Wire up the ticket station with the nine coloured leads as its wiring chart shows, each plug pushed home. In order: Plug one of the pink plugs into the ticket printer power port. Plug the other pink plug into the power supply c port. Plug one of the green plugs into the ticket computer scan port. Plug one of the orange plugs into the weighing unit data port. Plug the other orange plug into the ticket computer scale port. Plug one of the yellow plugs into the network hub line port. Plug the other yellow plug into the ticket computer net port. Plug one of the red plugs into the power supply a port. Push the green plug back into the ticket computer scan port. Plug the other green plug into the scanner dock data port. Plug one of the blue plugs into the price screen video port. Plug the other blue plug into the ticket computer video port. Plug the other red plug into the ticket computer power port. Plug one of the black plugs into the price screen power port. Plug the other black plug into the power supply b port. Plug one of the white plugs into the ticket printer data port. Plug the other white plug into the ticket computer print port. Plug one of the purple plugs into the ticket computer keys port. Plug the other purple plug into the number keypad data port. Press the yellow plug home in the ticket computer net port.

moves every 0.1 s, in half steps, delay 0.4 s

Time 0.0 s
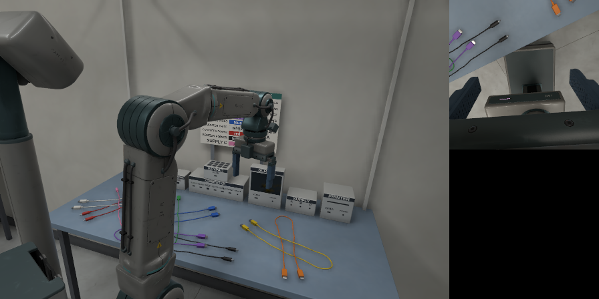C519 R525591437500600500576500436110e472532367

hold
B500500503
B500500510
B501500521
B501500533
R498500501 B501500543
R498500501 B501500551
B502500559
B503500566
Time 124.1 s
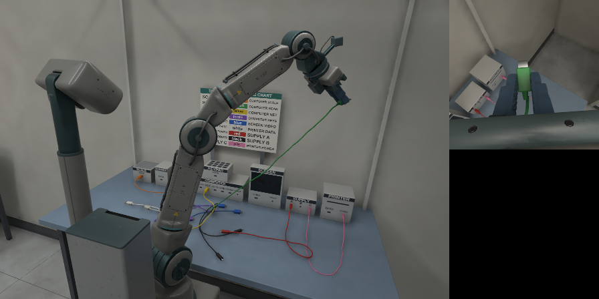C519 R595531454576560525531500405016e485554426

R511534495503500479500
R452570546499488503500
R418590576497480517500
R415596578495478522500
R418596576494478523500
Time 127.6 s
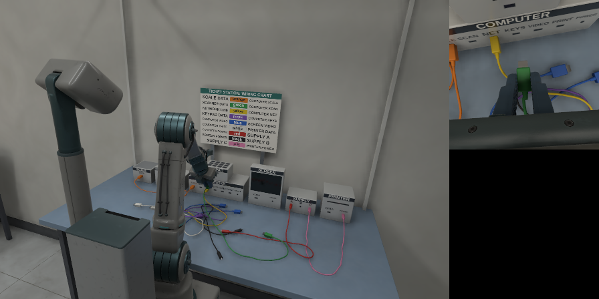C519 R484651543522585548592499460016e468555440

hold
hold
hold
R503510508
R504518514
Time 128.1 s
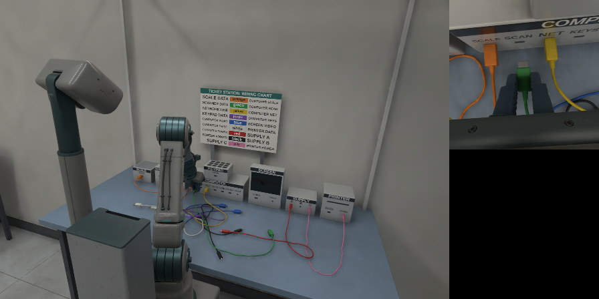C519 R471663557517586548594500467016e464561457

R503516512
hold
hold
hold
R504498514497500499500
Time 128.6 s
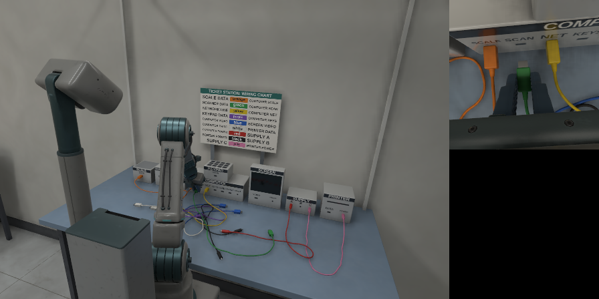C519 R471665558516586548595500467016e464562459

R508496526496500501500
R510498529
R509498525498500501500
R507498522
R510498522
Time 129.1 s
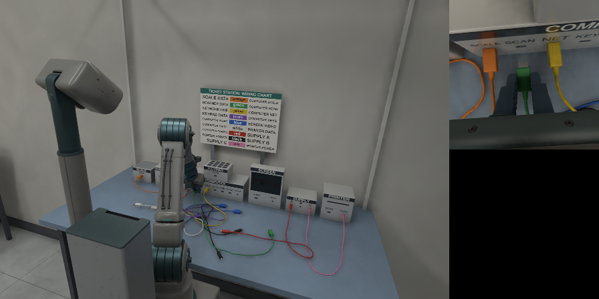C519 R472666560517586548595500468016e464563461

R508498519
hold
hold
R503498512
R504498514
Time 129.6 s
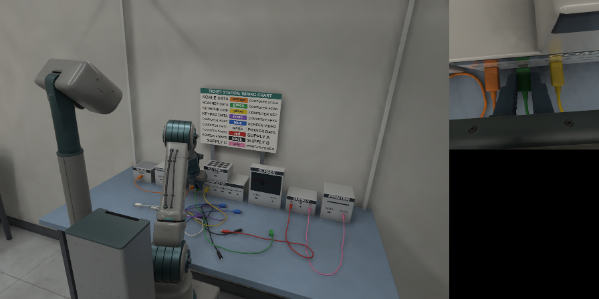C519 R473665565516588545595499467016e467566465

hold
hold
hold
R502498506
R499498498
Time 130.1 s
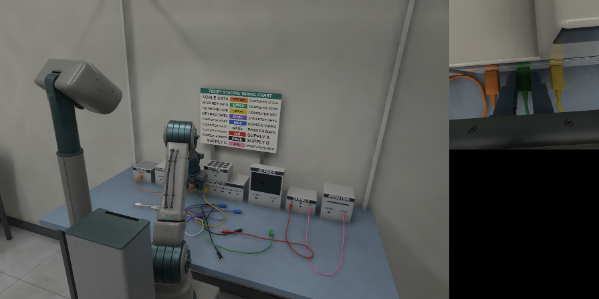C519 R474665565516588544595499468016e468566466

R498498497
hold
hold
R501498497500500500510
hold
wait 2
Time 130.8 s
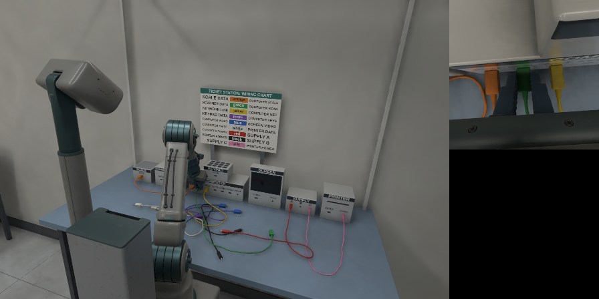C519 R474665565516587546595500467016e467566465

R501488490
R504464473
R525448455500498500500
R562450438500496500500
R594462428500494500505
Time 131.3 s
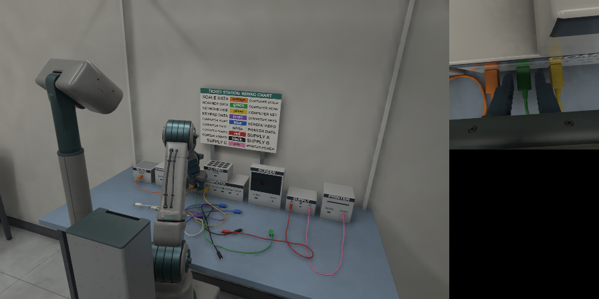C519 R474665565516587546595500467026e467566465

R606474428501494502500
R608484428501494502500
R610490427500492500500
R607494422500492500500
R602496418500494500500
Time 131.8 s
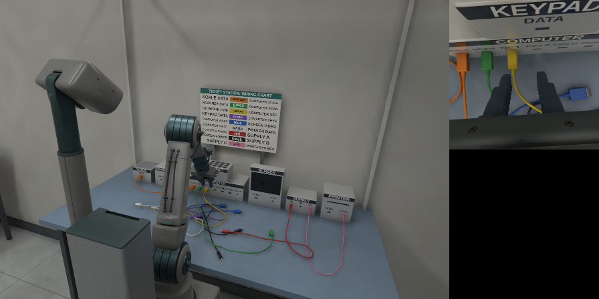C519 R488654551515587547596500471031e472558450

R598498413500494500500
R594502407500492500500
R591506402500492500500
R586508398499494498500
R580510397499494498500
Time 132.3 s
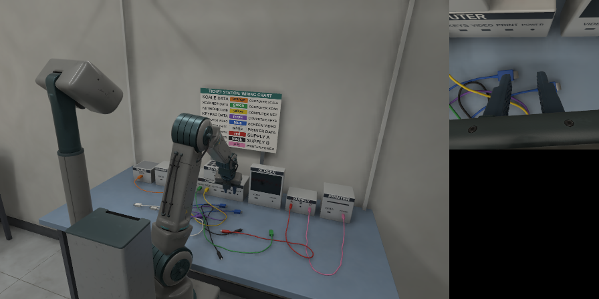C519 R515652531512587549597500476031e481554435

R578512393500494500500
R576518397500494500500
R570522406500494500500
R557528424
R544532440500496500500
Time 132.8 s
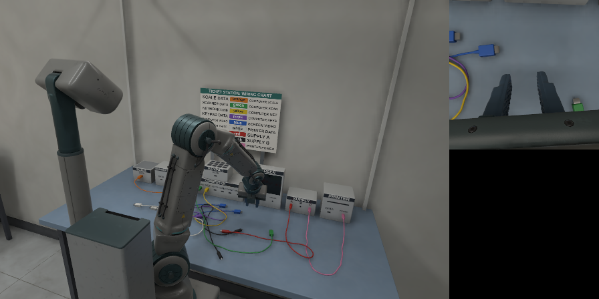C519 R538654505509586549598500482031e483553424

R527536461
R514534481
R504526495497500499500
R500512500
hold
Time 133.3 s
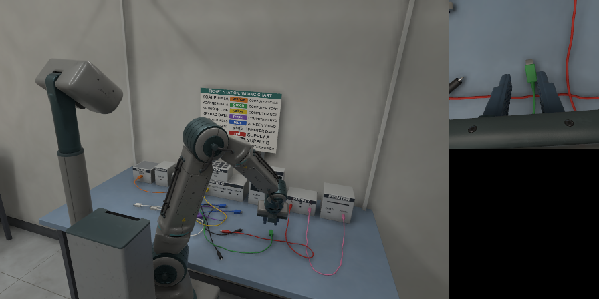C519 R553661484507586550599500486031e491554418

hold
R503514508500496500500
R505528518500490500500
R505536523500490500500
R504534521500492500500
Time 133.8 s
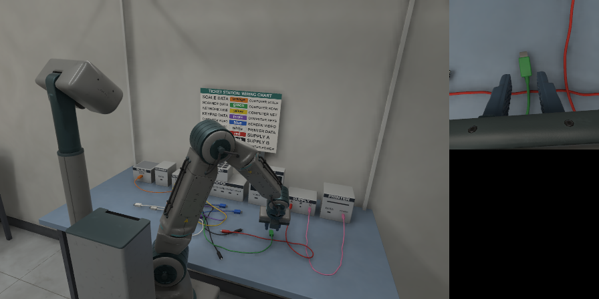C519 R554665483507587549599500487031e495556418

R501526516
R502520511
R499510506
R499506503
R500502500
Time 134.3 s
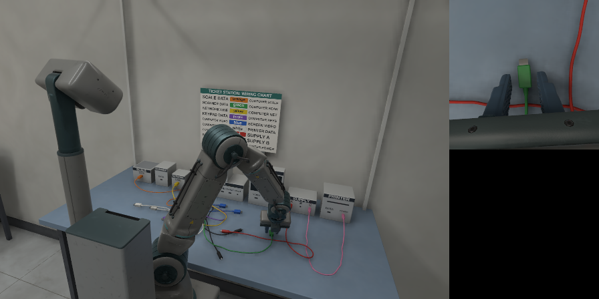C519 R555672487503587550600500493031e503559420

hold
R500500500500500500469
R500500500
hold
hold
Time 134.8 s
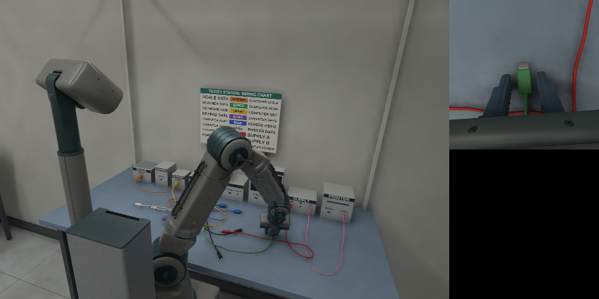C519 R555674488503587550600500493031e507560420

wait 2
R498468501
R492436503
R465416509494502499500
R436422519488504501500
R407442530484504501500
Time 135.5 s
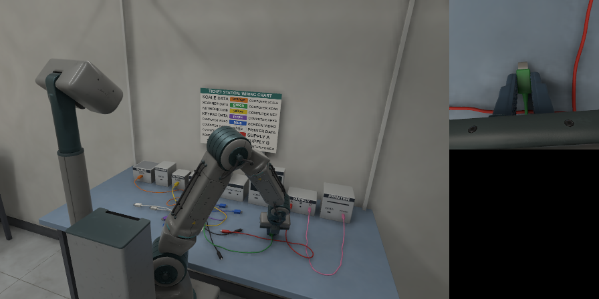C519 R555674488503587550600500493016e507560420

R391468534482504502500
R385488533481506503500
R383496534481506503500
R382502535481506503500
R382504535481506503500
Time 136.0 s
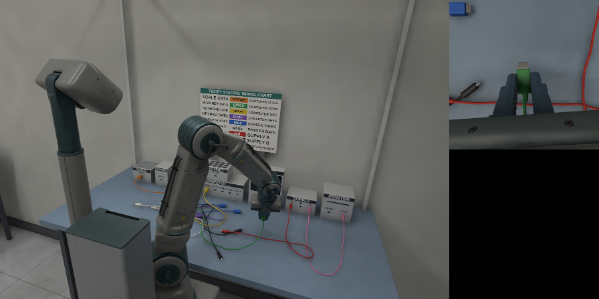C519 R543657492504590544600499491016e485553421

R383504537482506505500
R384502538483506504500
R384502543486506504500
R386502549489506502500
R391504556494506502500
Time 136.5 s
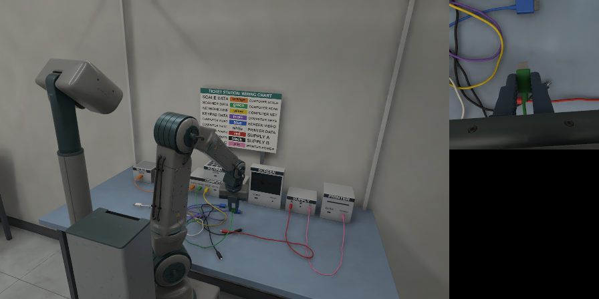C519 R512656501505596527599499486016e472551422

R394504561498506501500e525512548
R396502567503506501500
R400502573507508500500
R402502580511506498500
R405502585515506497500
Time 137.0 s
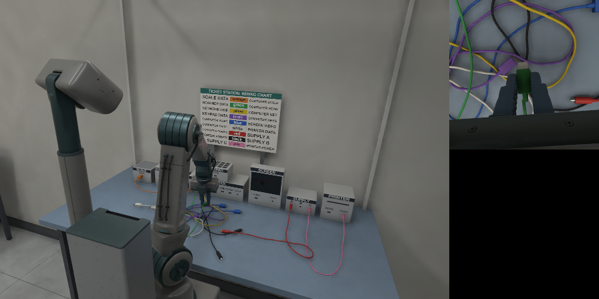C519 R482657513504599516598499481016e473552429

R408502585517506496500
R409502587517506496500
R410500588518506495500
R413500589518504495500
R412502587518504495500
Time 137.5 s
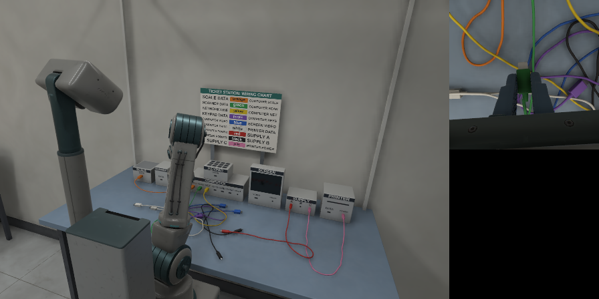C519 R456657532506597522597499475016e475557446

R414506591518506495500
R420510589518506495500e447552569
R430516587517504496500
R452524575512502497500
R472530562509502496500
